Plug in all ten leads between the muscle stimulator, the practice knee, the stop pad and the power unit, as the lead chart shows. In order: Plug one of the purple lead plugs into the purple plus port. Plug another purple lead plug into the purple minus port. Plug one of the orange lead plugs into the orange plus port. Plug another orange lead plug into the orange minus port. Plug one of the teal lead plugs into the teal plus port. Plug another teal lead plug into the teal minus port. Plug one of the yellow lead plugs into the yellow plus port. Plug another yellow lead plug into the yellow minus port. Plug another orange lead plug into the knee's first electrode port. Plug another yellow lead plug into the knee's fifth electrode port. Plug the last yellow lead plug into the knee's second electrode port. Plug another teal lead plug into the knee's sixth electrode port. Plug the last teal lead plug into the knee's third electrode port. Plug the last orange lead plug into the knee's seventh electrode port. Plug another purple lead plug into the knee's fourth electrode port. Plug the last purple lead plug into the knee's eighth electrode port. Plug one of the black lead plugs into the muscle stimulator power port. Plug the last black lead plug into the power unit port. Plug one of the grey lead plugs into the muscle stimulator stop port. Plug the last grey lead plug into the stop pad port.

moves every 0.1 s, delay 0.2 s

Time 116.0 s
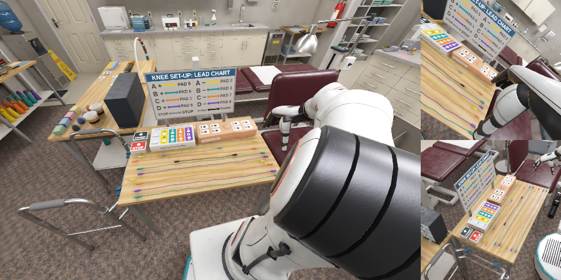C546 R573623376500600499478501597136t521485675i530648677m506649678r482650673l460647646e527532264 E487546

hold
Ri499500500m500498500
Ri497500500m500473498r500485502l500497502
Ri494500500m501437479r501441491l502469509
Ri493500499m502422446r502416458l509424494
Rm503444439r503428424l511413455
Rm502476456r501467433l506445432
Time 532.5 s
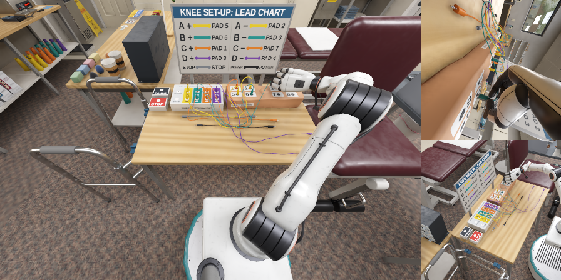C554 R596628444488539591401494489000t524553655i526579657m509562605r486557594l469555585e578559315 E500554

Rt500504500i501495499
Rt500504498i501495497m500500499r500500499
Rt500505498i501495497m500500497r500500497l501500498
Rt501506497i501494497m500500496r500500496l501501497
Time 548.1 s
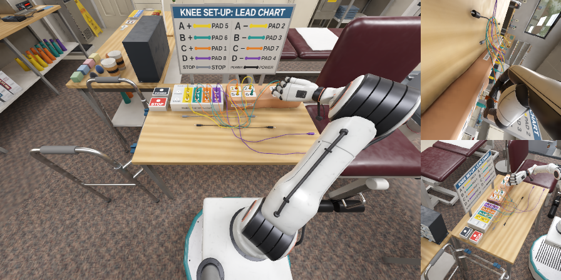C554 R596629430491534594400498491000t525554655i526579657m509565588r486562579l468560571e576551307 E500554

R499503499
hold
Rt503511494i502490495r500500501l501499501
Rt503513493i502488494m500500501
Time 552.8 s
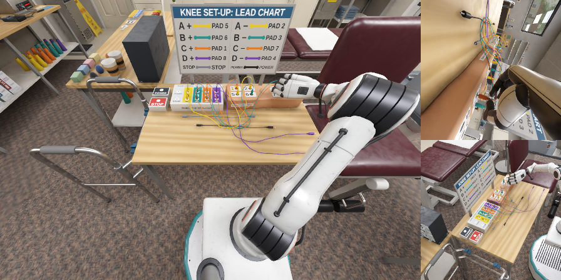C554 R596628430489540591401494491000t524551655i525582657m509561605r486557593l470555584e576551307 E500554

Rt500503500i500494500
R499499499t500504500i500496499
R499500499t501503498i501496497
R499502499t501504498i501494497m500501498r500500498l500501498
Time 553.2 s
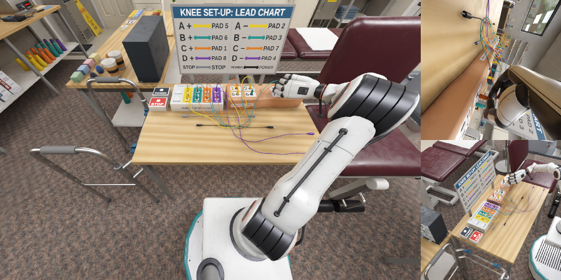C554 R596628430489540591401494491000t524554655i526577658m509561605r486557593l470555584e576552307 E500554

R500504498m500501497r500501497
R500506498t501504498l500501497
R500509498m500500498r500501498
R500511498
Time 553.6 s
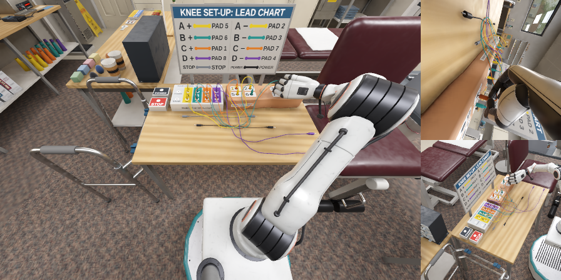C554 R595629430489539591401494491000t524555655i526575657m509562604r486557592l470556583e576552308 E500554

R500512497t501505498i501494497m500500498r500500498l501500499
R499509499
R499509500t501506497i501493496m500500498r500500498l501500499
hold
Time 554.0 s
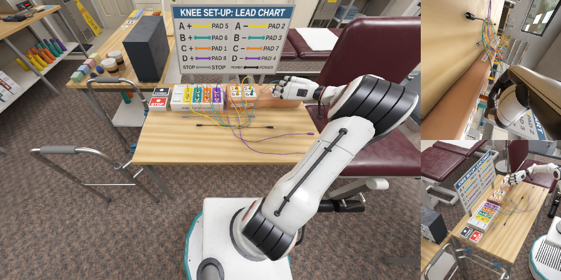C554 R596630430489539591401494491000t524555655i526575657m509562601r486558590l470556581e577552308 E500554

Rt502507497i502492496m500500498l500501499
hold
Rt502508496i502491495m500500498r499501498l500500498
hold
Rt502510495i502490494
hold
Rt502511495i502489494m500500499r500500499l501501499
hold
Rt502512494i502488493m500500498r500501498
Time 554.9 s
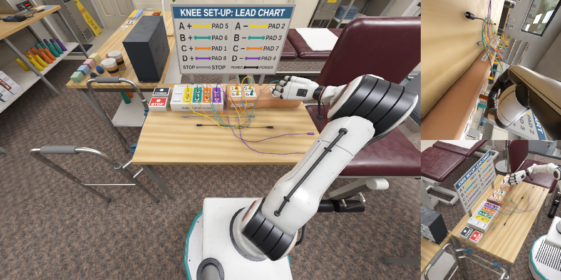C554 R596630430489539591401494491000t524555655i527575657m509562596r486559586l470557577e577552308 E500554

Rl500500499
R499505499t502508496i501492496m500500501r500500501l501500501
R499500498t501500498i500502498m499499507r500498504l500499502
R501495489t500495500i498508500m500500505r500498507l501497505
R503490478500499499500t501494500i499510500r500501505l501497505
R507487467498497496500t500494501m500500503r500500503
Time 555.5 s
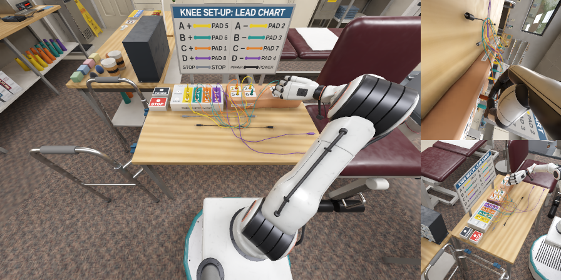C554 R595630429489540591401494491000t524555654i527576656m509561599r486558587l469557578e576552308 E500554

R510487462495494493500t500498500i499502500m500499505r500500503l500500502
R510490466492491491500m499500503r500499502l500501502
R508494473490490489500i500499500m500500502
R507496478489489488500
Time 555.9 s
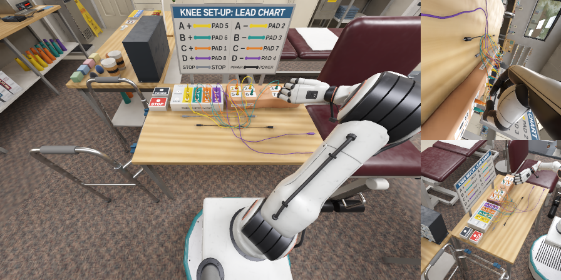C554 R599625415487544589401501485002t525549654i525585656m509561604r486557593l470554583e575546300 E500554

R507496479489489488500
R507497479489490488500
R506498479489490488500
R506498479489489488500
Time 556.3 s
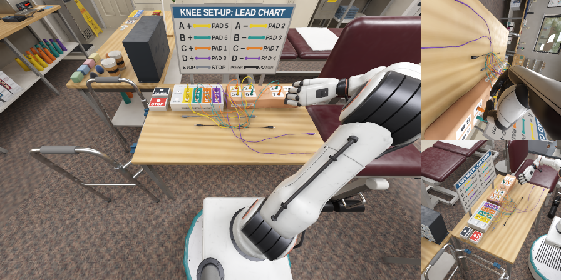C554 R602624405483560579406515469002t524549654i526584656m509561605r486557593l470555584e573544298 E500554

R507499479489489487500
R507499479489490487500
R506499480489490488500
R507499480489490488500
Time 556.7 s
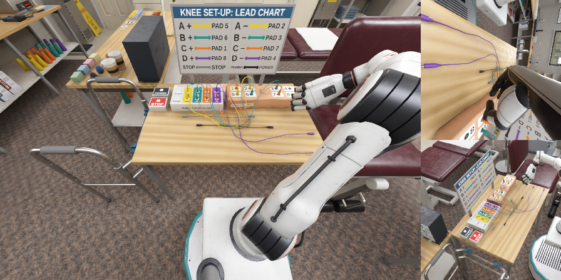C554 R605625395484573566416525452002t524549654i526584656m509561605r486557593l470555584e571543298 E500554

R507499479489490488500
R506500478489490488500
R506500479489489487500
R506501479489489487500
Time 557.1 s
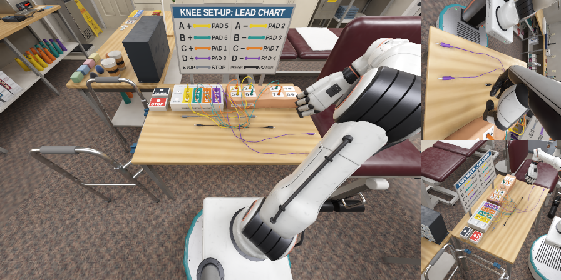C554 R609625385489584553430531436002t524549654i526584656m509561605r486557593l470555584e569542298 E500554

R506501479489490487500
R507502478489490487500
R507502478489490487500
R506502479489491488500
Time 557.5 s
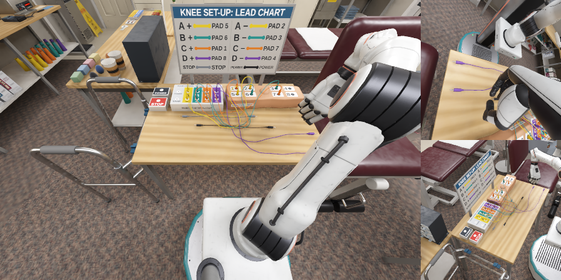C554 R612626376497591540445532423002t524549654i526584656m509561605r486557593l470555584e565541297 E500554

R506503479488490488500
R507504479489490487500
R506505479489490487500
R506505479489490487500
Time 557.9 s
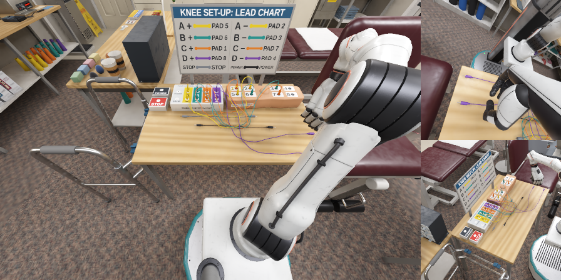C554 R616628365510596525466527410002t524549654i526584656m509561605r486557593l470555584e560539296 E500554

R506506479489490487500
R506508479489490487500
R506510480489490488500
R506514482490491488500
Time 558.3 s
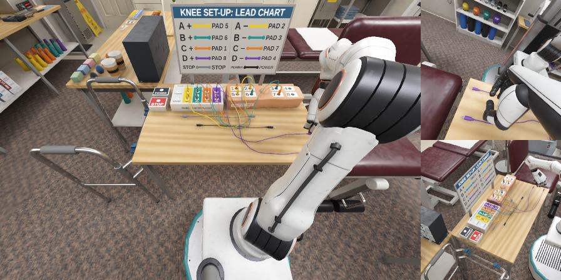C554 R619630356524596515482519404002t524549654i526584656m509561605r486557593l470555584e555536293 E500554

R506518482490491488500
R504524486491492490500
R502529489493494492500
R501527494496497495500
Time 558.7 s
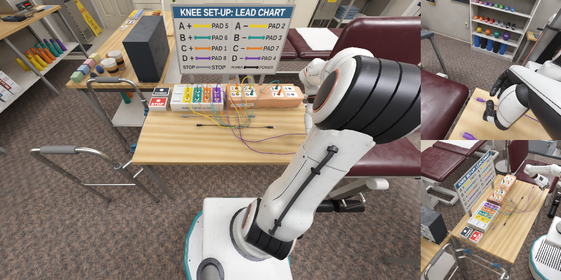C554 R623637347540591505501505400002t524549654i526584656m509561605r486557593l470555584e552535292 E500554

R500519498499499498500
R500509499
hold
hold
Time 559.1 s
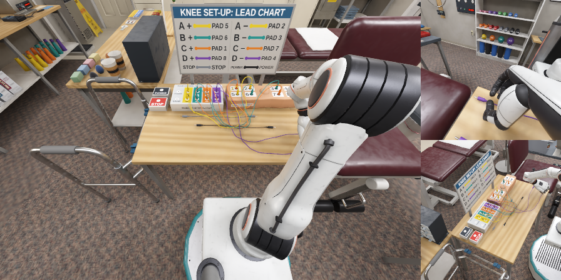C554 R624647345546589502505500400002t524549654i526584656m509561605r486557593l470555584e553537296 E500554

hold
hold
R507506497
R514513495
R517518493
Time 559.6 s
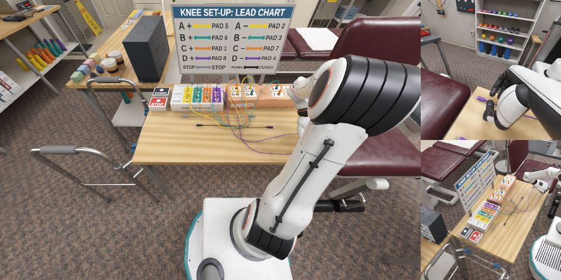C554 R624648345546589502505500400002t524549654i526584656m509561605r486557593l470555584e553537297 E500554

R516518494500501500500
R509516496
R502511498
R499506499
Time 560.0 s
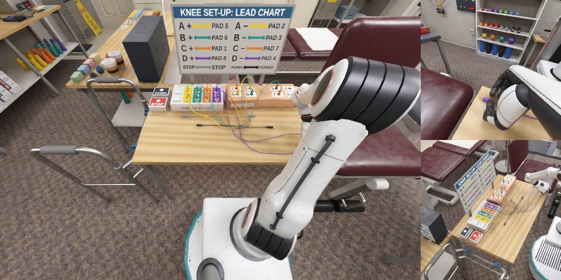C554 R631655342545589502505499400002t524549654i526584656m509561605r486557593l470555584e557539300 E500554

hold
Rt499499501
Ri499500501
Rt499501501i500498501
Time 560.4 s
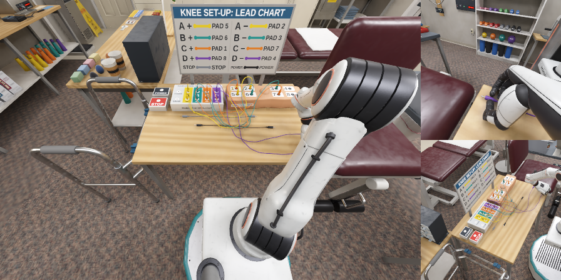C554 R632658342546589502504500400001t525550654i526584656m509561605r486557593l470555584e558540301 E500554

Rt499504501i500496501
R500503499500500500500
R500503499i500496500
Rt499499500i500499500
Rt500501499i501497499m500501497r500500497l501501498
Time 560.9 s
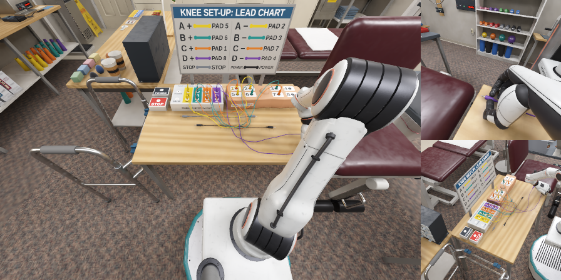C554 R632657342546589502504500400000t525552654i526581656m509561605r486557593l470555584e558540301 E500554

Rt500502499m500500495r500500496l501501496
Ri500497499r500500496
Rm500500495r500500496l501501496
Rm500500496r500500496l501501497
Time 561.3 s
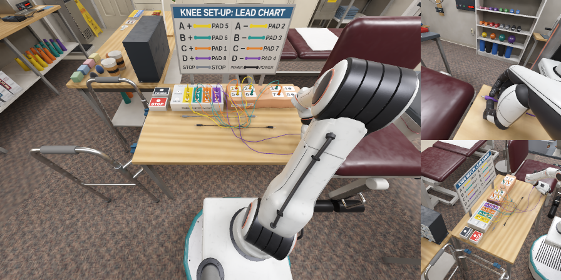C554 R632657342546589502504500400000t525551654i526580656m509562603r486557592l470556583e558540301 E500554

Rm500500496r500501496l500501497
R500501499t500505499i501496499m500500496r500501496l500501497
R500495499t501511496i502491496m500501497
R499487500t501517492i503485491m500501497r499501497l500501498
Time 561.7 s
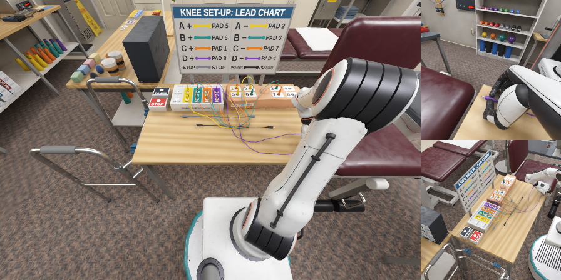C554 R632658342546589502505500400000t525552654i526580656m509562597r486557587l470557578e558540301 E500554

R499477502501501501500t502516492i503485491m500501497r499501497l500501497
R499469504502502503500t501513494i502488494m500501496r499501497l500501497
R499462507505505506500t501509496i501491496m500501496r500501497l500501497
R499462511508508510500t501511495i501489495r500502498
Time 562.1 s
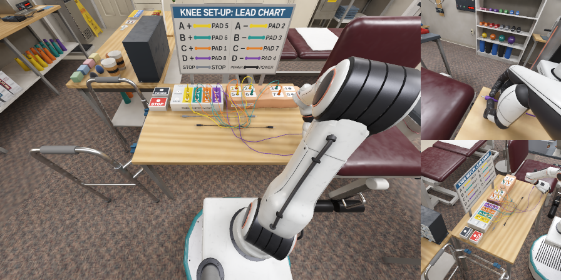C554 R631652342545589502504500400000t525553654i526579656m509563593r486559583l469558575e557539298 E500554

R499466515510509512500t502513494i502488494
R498472517510509512500t502515492i503486492
R498476519510509512500t502517491i503484491
R498479520510509512500t503519490i504482490
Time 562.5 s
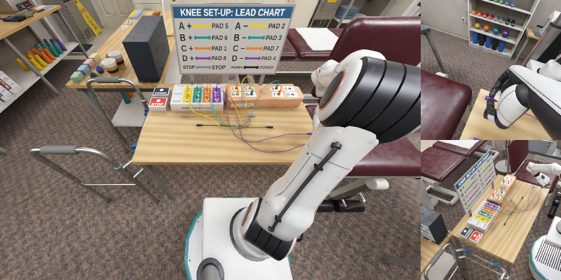C554 R630637348533594508493511401000t525553654i526579656m509564589r486560580l469560572e557537294 E500554

R498482522510509512500
R497483524511509512500t503520490
R497486526511509512500
R497487526511509512500
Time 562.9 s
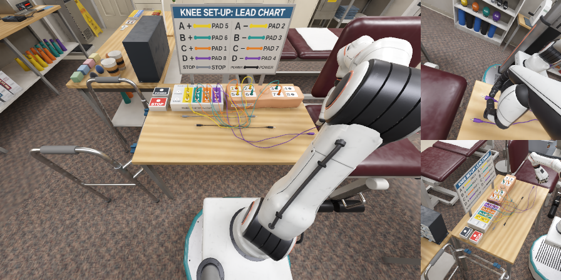C554 R628628357518597518476522405000t525553654i526578656m509564589r486561580l469560572e561539295 E500554

R497490526511509512500
R497490527511509512500
R496492527511509512500
R496493527512509513500
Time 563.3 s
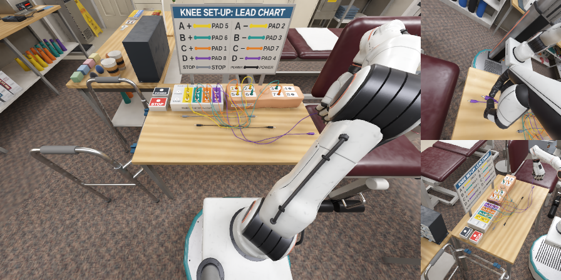C554 R626622369504595531458530414000t525554655i526579657m509564589r486561580l469560572e568543300 E500554

R496494528512509513500
R497495528512509512500
R496496528511509512500
R496496528512510512500
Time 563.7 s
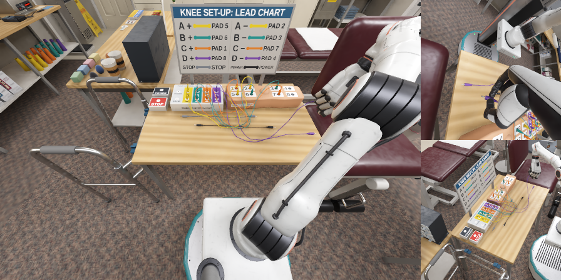C554 R624619383493589545441533426000t525554655i526579657m509564589r486561580l469560572e575548304 E500554

R496497527512510512500
R496497527512510512500
R496498527512509512500
R496498527512509512500
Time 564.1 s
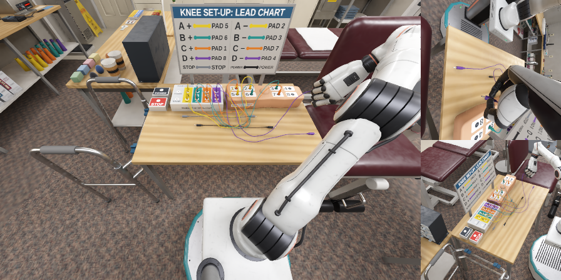C554 R622617396485579559425530441000t525554655i526579657m509564589r486561580l469560572e580553306 E500554

R496499528512510512500
R496500528512510512500
R496501527512510512500
R496501527512510512500
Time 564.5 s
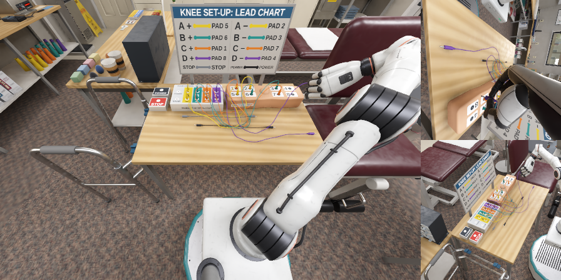C554 R620616409481566573413524456000t525554655i526579657m509564589r486561580l469560572e584557308 E500554

R495501527512510512500
R495503528512510512500
R495506532511510511500
R494509535510509510500
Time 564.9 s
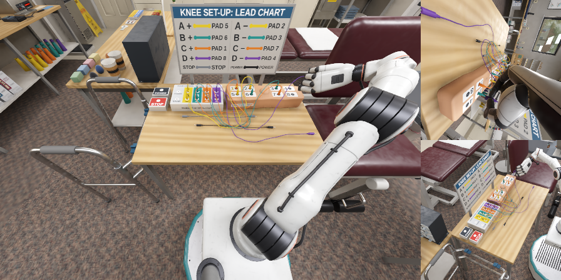C554 R618616423482551584405512472000t525554655i526579657m509564589r486561580l469560572e586560309 E500554

R494513532508507508500
R495514525505504504500
R497512516503502501500
R498509510
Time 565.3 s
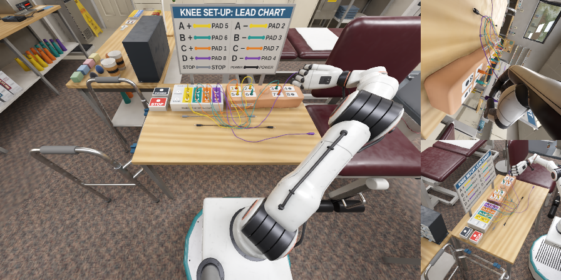C554 R616619438486537592401500485000t525554655i526579657m509564589r486561580l469560572e588565314 E500554

R498506505
Rt503518490i503483490r500501499
Rt503514492i503487493m500501499
Rt502509495i499491495r499502498l500501499
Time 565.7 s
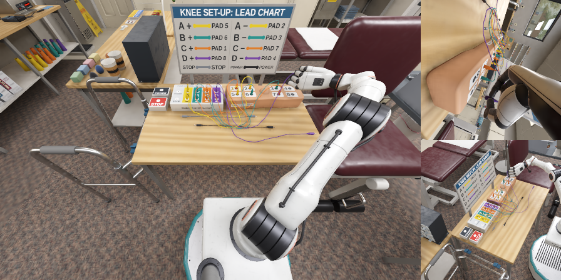C554 R616624443487535593401499486000t525554655i526579657m509564589r486561580l469560572e588569317 E500554

Rr499501499
Rl501500500
Ri501492496m500500501
Rr500500501l501499501
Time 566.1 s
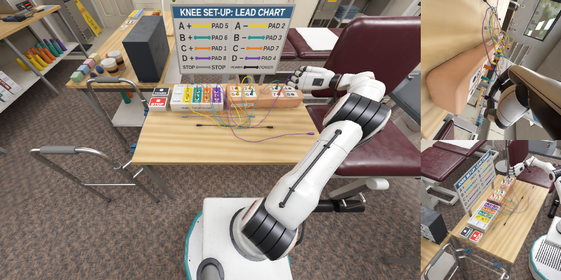C554 R615624443487535593401500486000t524554654i527579657m509565588r485562578l468560571e588569317 E500554

R500500499
R500504499499500502500
R500509499497500503500
R500511500497500502500
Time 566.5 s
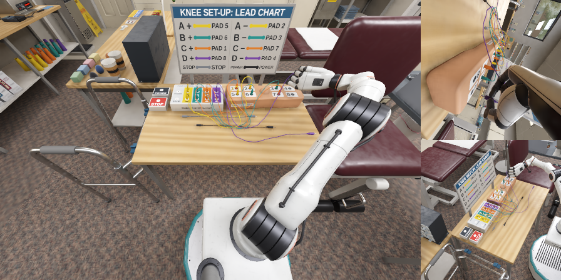C554 R616624443487535593401500486000t524553654i526579657m509565589r485562579l469560572e588569317 E500554

R500508500498500502500
R500507499
R500506499
R499506499
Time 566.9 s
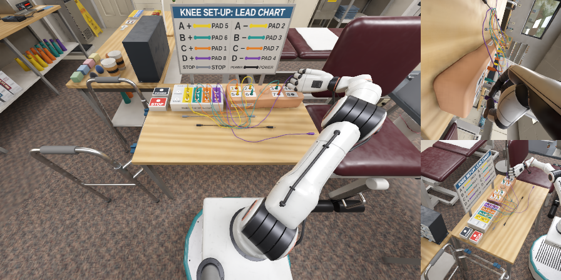C554 R616628443486538591401496486000t524553654i526579657m509565589r485562579l469560572e590573318 E500554

R499505499
hold
Rt504511495i502491495m500499500
Rt504510496i502492496
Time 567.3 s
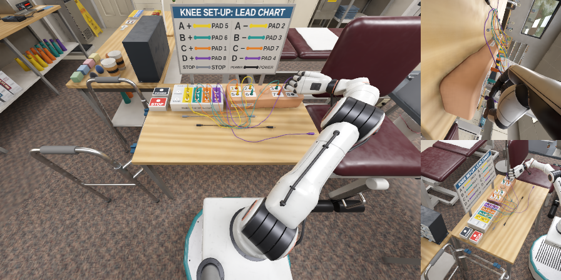C554 R616631443486538591401495487000t524553654i526579657m509565589r485562579l469560572e590574319 E500554

Rt504511495i502491495
Rt504513494i502489494
Rt503514493i502487493
Rt504516491i503485491
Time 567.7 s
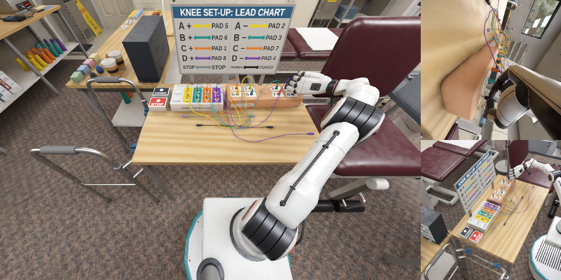C554 R616632443486538591401495487000t525553655i526579657m509564589r485562579l469560572e590574319 E500554

Rt504518490i503483490
R499500499t504520489i503481488
hold
R501501498
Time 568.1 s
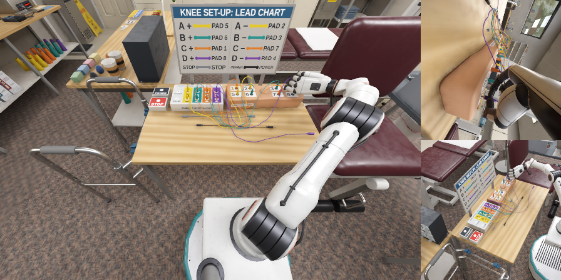C554 R616632443486538591401495486000t526554654i529579657m509564589r485562579l469560572e590574319 E500554

R499501499
R498501500
R498502500
R499503499
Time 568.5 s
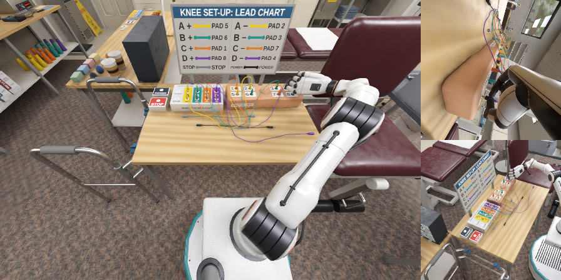C554 R616632443486538591401495487000t525554655i526579657m509564589r485562579l469560572e590574319 E500554

hold
R499503499
hold
hold
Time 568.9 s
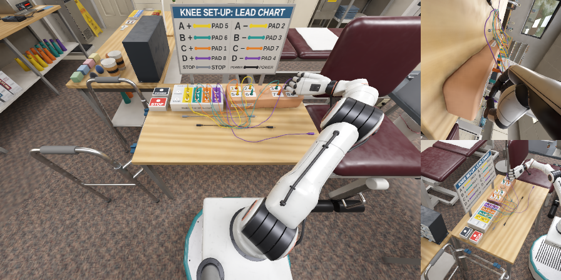C554 R616633443486538591401495487000t524554655i526579657m509564589r485562579l469560572e590574319 E500554

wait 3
Rt503511495i502491495
Rt500501500i500499500
Rt500499500i500501500
Rt500498500i499502500
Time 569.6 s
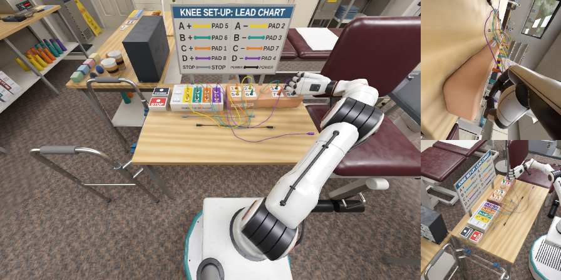C554 R616633443486538591401495487000t524554655i526579657m509564589r485562579l469560572e590574319 E500554

Rt501497500i500502500
Rt500497500i499503500
Rt500495500i499505500m500499506r500497504l501498504
Rt500497500m500499508r500498504
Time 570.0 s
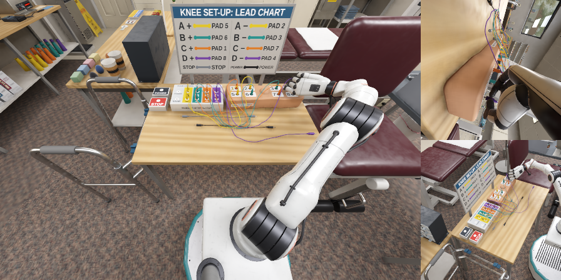C554 R616634443486538591401495487000t525551655i526581657m509564589r485562579l469560572e590574319 E500554

Rm499501510r500497509l501497508
Rm499500509r500499506l500499505
R499495499m500500503l501499503
R499490500500499500500m500500503r500500503l501500502
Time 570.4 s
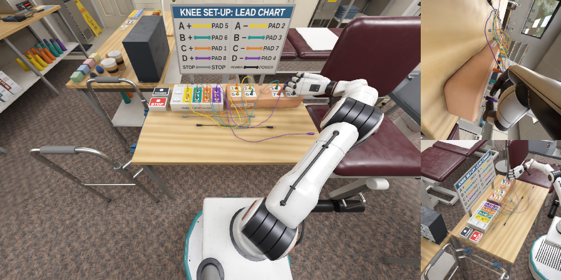C554 R616633443486538591401495487006t524547655i525586657m509563598r486558586l469556578e590574319 E500554

R498487500499498500500m500500503r500500503l501500502
R498487500r500500503l500500502
R499490499m500500503r500500503l500500503
R500494499m500500502r500499502
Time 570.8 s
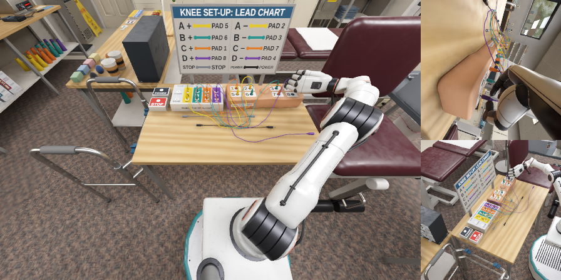C554 R616630443484539591401495485006t524547655i525586657m509562602r486558591l469556582e590574319 E500554

Rr500499502
Rl501499501
Rm500500501
hold
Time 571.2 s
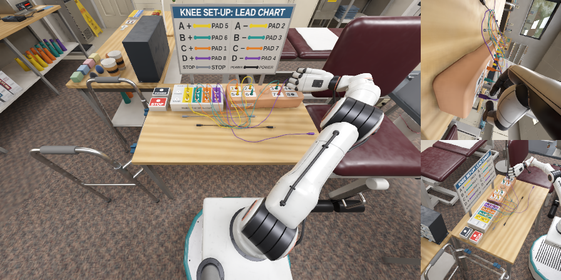C554 R616628443484539591401495485005t524547655i525586657m509562605r486557594l469556584e590574319 E500554

hold
Rt500505500i501494500
R498499499
R498499500i501494500
Rt500503500i501494500
Rt500503500i501494500
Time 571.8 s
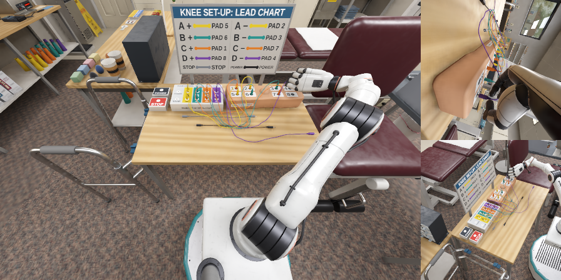C554 R616628443484539591401495485002t524550655i525584657m509562605r486557594l470555585e590574319 E500554

Rt500503499i501494499
Rt500504499i500499499
Rt500504498i500495497m500500499r500500499l500501499
Rm500500497r500500497l500501498
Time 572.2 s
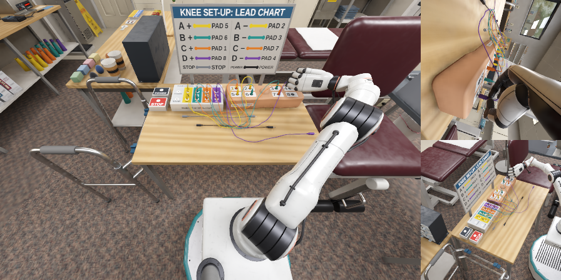C554 R615628444484539591401495485000t524554655i527576658m509562605r486557594l470555585e590574319 E500554

Rm500500496l500501497
Ri501495498r500501497
Rl501500498
Rm500500499
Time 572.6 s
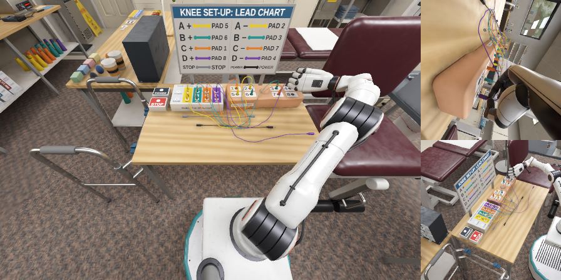C554 R615628444484539591401495485000t524555655i526576657m509562603r486557592l469556583e590574319 E500554

hold
R499501498
R500503498
R500505498
R499507498
